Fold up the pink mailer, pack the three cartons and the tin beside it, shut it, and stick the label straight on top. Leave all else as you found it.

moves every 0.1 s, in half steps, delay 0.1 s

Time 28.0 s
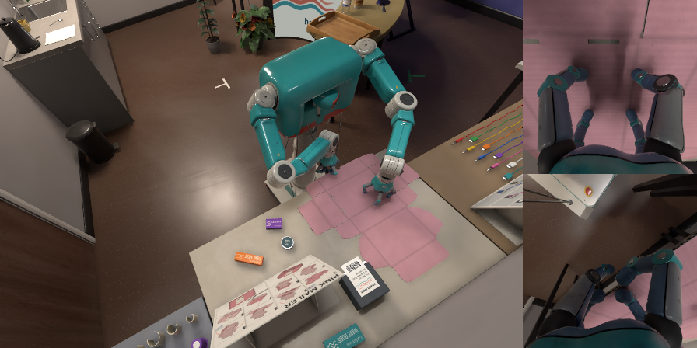C555 R552759428506599488545486412006t500499623i519500591m500519591r481500591e495698387 L599753390500600500595500469079t500546623i547500622m500453623r454500623e625688456

R510494477 Li500500501
R507480484 Lm500500501
R505468490
R505462492
R505462490e505472492 Li500500502
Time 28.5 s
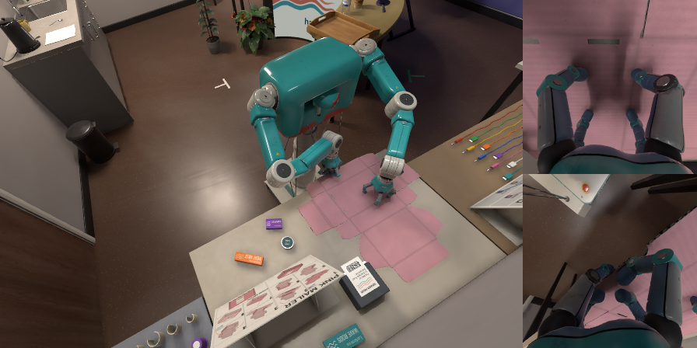C555 R554755424506599488545486412007t500499624i519500591m500519591r481500591e494696386 L599754390499600500595501469080t500546623i547500622m500453623r454500623e624688456

R507464486t500503499
R509464483 Lr498500500
R512464479t500506497 Lr498500500
R514462473 Li501500502r498500501
R516466467t500509496 Lm500500501
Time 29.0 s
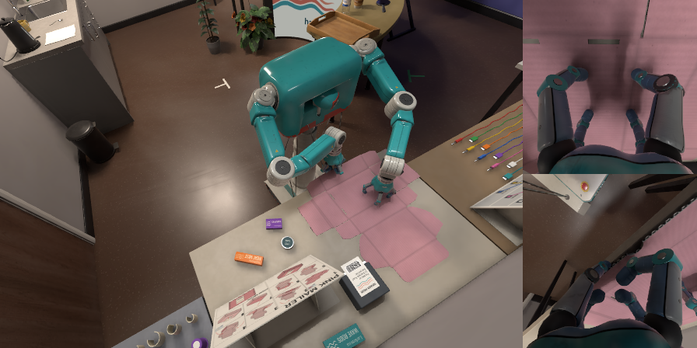C555 R556747421506599488545486412013t500493627i519500591m500519591r481500591e495689384 L599754390499600501595501469080t500546623i547500622m500453623r454500623e624688456

R519472463t500510495 Lm500500501
R521476461t500510494 Li501500502m500500501
R521480457t500510494 Li501500503m500500502
R521488455t500511493 Lr497500501
R521496453t500511494
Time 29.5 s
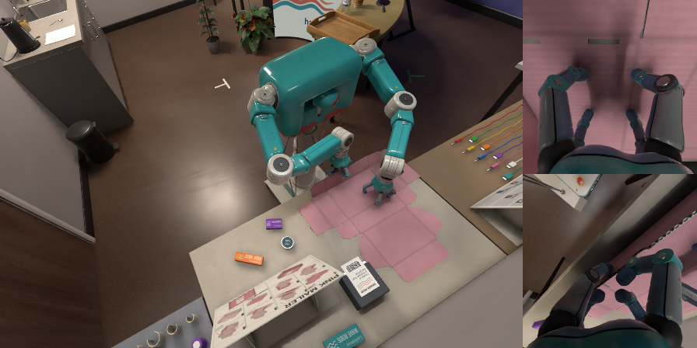C555 R560740412506599488545487412008t500498624i519500591m500519591r481500591e494684383 L599753390499600501595501469079t500546623i546500623m500453623r454500623e624688456

R521504453
R521510455
R519514463 Li502500501
R514516469t500505497 Lm500499500
R512516473t500504497 Lr498500500
